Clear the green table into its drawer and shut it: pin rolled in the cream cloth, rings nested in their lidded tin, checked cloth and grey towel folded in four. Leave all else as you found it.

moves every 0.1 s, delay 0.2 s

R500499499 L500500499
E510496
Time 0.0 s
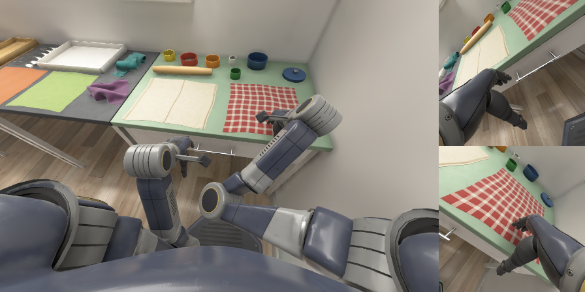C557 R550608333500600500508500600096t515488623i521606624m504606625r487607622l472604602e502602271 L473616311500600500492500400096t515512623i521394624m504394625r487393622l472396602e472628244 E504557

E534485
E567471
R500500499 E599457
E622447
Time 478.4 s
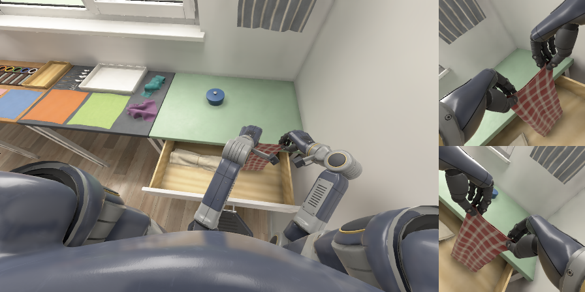C560 R568635326483596524484473595000t517544622i522556625m504553624r488550622l472552609e547631234 L538635330522596520460527412000t515458623i521444625m504444625r488450622l473448610e481621233 E507560

R497503487499500500500 L497502487e491503496
R497504487498500500500 L498503487499500500500e490502495
R498504487 L498505487498500501500e490503495
R498506487498500500500 L497507487e490503496
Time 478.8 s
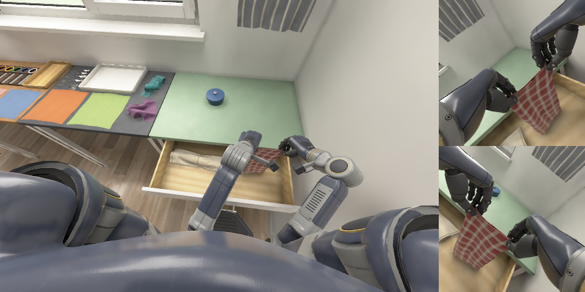C560 R567636320483596522485475596000t517544622i522556625m504553624r488550622l472552609e540630232 L538636324522596518460525412000t515458623i521444625m504444625r488450622l473448610e477623231 E507560

R498508487498500500500 L498508487498500500500e488503496
R498509487498500500500 L498508487498500500500e488503496
R498509488498499500500 L498508488498500500500
R499505492 L498505493
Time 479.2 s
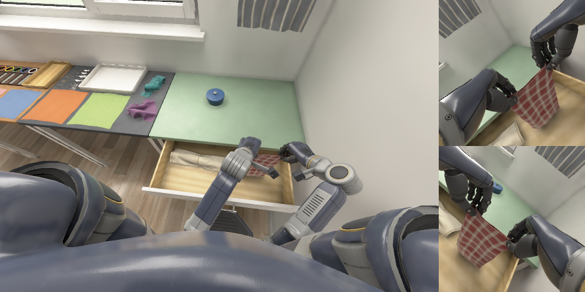C560 R567639316483596520485477596000t517544622i522556625m504553624r488550622l472552609e535629231 L537639319521597515460523411000t515458623i521444625m504444625r488450622l473448610e473624230 E507560

R499501497 L499501497
hold
hold
hold
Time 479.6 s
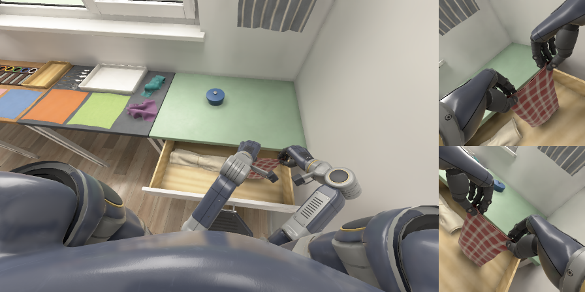C560 R566641313483597519484479596000t517544622i522556625m504553624r488550622l472552609e532627230 L537641317521597514460522411000t515458623i521444625m504444625r488450622l473448610e470624229 E507560

hold
hold
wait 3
R499507492499500500500 L498507492499500500500
R498514485 L497515485498500500500
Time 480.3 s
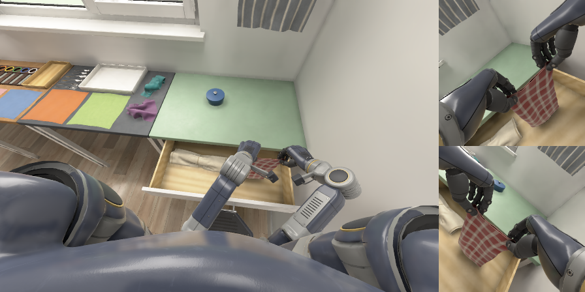C560 R566641313483597519484479596000t517544622i522556625m504553624r488550622l472552609e532627230 L537641317521597514460521411000t515458623i521444625m504444625r488450622l473448610e470624229 E507560

R497516482498500500500 L497517482498500501500
R497516482498501500500e479491500 L497517482
R498517483498500500500e481491501 L497517483498500501500
R498518483498500500500 L497517483
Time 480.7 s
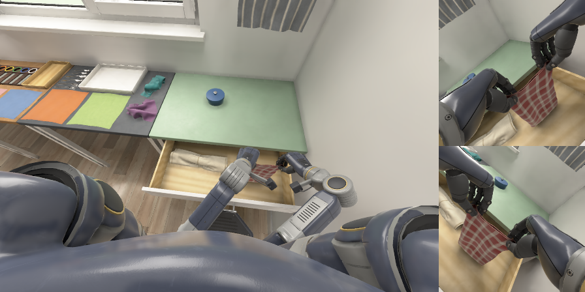C560 R566648307483597516485481597000t517544622i522556625m504553624r488550622l472552609e523624229 L536648310520597512460519410000t515458623i521444625m504444625r488450622l473448610e463625227 E507560

R498517483497500500500 L497518482498500500500
R498517482 L497517482497500500500
R498517482498500501500 L497517483
R498517483498500501500 L497517483498500501500
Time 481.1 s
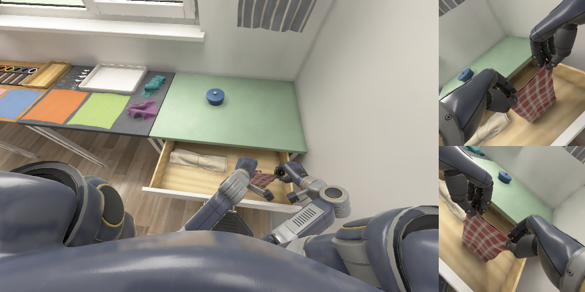C560 R565656299482598513484484597000t517544622i522556625m504553624r488550622l472552609e517621229 L535656303520598508460516410000t515458623i521444625m504444625r488450622l473448610e458624222 E507560

R498517483498500500500 L498517482498500501500
R498517483498500500500 L498517483498500501500
R498516483497500500500 L497518483498500500500
R498515484 L497516484498500500500
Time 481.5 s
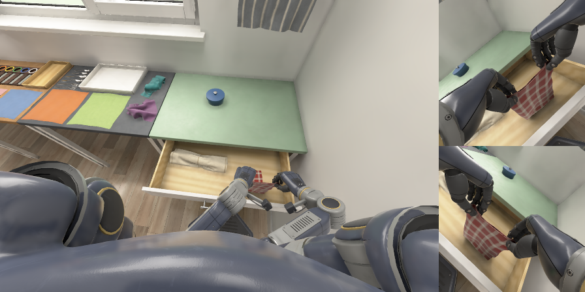C560 R564664292481598510485487598000t517544622i522556625m504553624r488550622l472552609e513618228 L534664296519598505460513409000t515458623i521444625m504444625r488450622l473448610e456621216 E507560

R499510490 L498509490
L499503497
hold
hold
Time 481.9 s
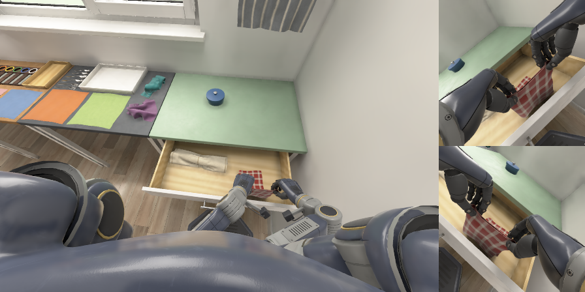C560 R563668288481598509485488598000t517544622i522556625m504553624r488550622l472552609e511617228 L534668291519598504460511409000t515458623i521444625m504444625r488450622l473448610e455620213 E507560

hold
hold
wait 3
R500505507498499500500e505504503 L500506507498499500500
R500511515496497500500e512509503 L500512514496498500500
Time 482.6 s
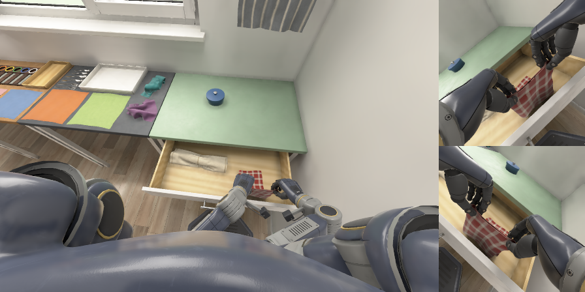C560 R563668288481598509485489598000t517544622i522556625m504553624r488550622l472552609e511617228 L533668291519598504460511409000t515458623i521444625m504444625r488450622l473448610e455620213 E507560

R500514519496497500500 L500514517496497500500
R500514519496497500500 L500514517496497500500
R500514518496497500500 L499514516496497500500
R499513518496497500500 L499514516496497500500
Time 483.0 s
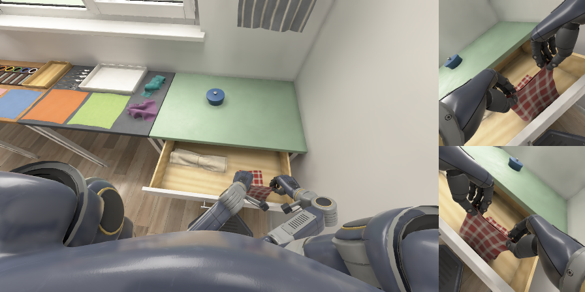C560 R563673294481598503481494598000t517544622i522556625m504553624r488550622l472552609e518621229 L534673297519598499463506407000t515458623i521444625m504444625r488450622l473448610e457623220 E507560

R500513518496497500500 L500514516496497500500
R500513517497497500500 L499513516496497500500
R500513516497498500500 L499513515497498500500
R500513515497498500500 L500513514497498500500
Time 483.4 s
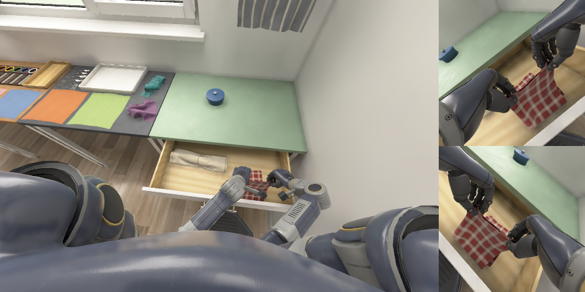C560 R563679302481598495477500597000t517544622i522556625m504553624r488550622l472552609e527626229 L534679304519598494467500406000t515458623i521444625m504444625r488450622l473448610e459627229 E507560

R500513514497499500500 L500513513497499500500
R500513513498500500500 L499513512498500500500
R500513512498500500500 L500513511498500500500
R500513512498500500500i498489496 L500513511498500500500
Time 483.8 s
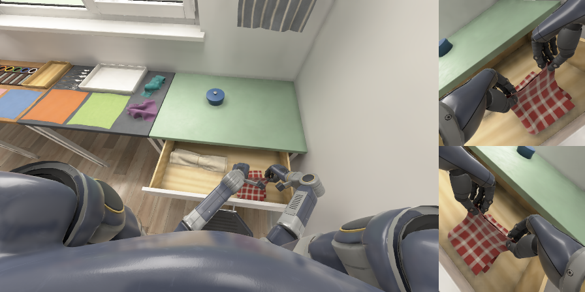C560 R563685308480598490474505597000t517544622i522556625m504553624r488550622l472552609e536628231 L534686310518598489469495405000t515458623i521444625m504444625r488450622l473448610e462628234 E507560

R500514511498500500500 L500512511498500500500
R500514511498500500500 L500513510498500500500
R500513511498500499500m500497499 L500513510497500499500
R499513511498500499500 L500513511
